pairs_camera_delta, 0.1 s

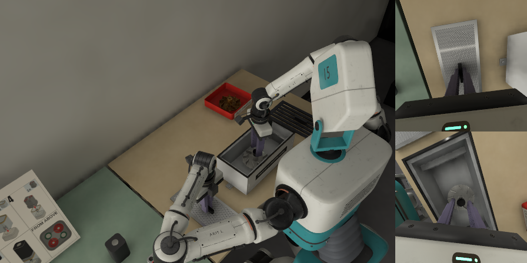R 231 68 1398, 5 69 72, -28 -68 68, 38. L 34 275 1299, 5 69 72, 70 -54 47, 11. Base. Camera 1147, -5 -69 -72

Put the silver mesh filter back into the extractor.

R: position x=-2 y=-22 z=-22 rotation rx=-0.4 ry=-4.5 rz=-4.7 grip=+4 | L: position x=-1 y=-10 z=-11 rotation rx=+0.0 ry=+0.1 rz=+0.0 grip=-11 | base forward=+0 left=+0 turn_left=+0.0
